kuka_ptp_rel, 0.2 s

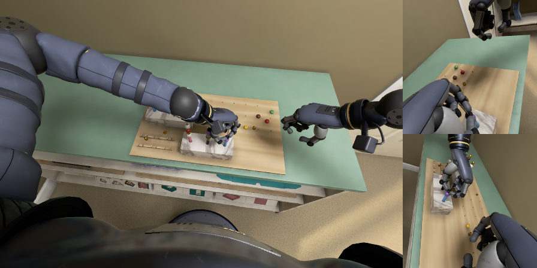R joints 84 78 -96 127 91 -45 -9, 404 -221 161, -6 4 -100, 57 82 0, 11, tips 17 29 106, 17 66 108, 6 44 74, -10 40 66, -21 39 59. L joints 90 30 -116 119 48 -33 72, 401 -34 105, -22 -22 -95, -71 70 0, 2, tips 18 -34 106, 18 -58 108, 7 -44 66, -10 -42 59, -21 -41 54. Torso joints 715. Base. Head 8 60. Camera 116 9 610, 50 7 -86, 14 -99 0

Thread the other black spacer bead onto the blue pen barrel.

R: GRIP(10.6)
L: GRIP(4.1)
L: SET_thumb({thumb_x 0.1, thumb_y 3.1, thumb_z 1.5})
L: SET_index({index_x 0.0, index_y -3.2, index_z 0.7})
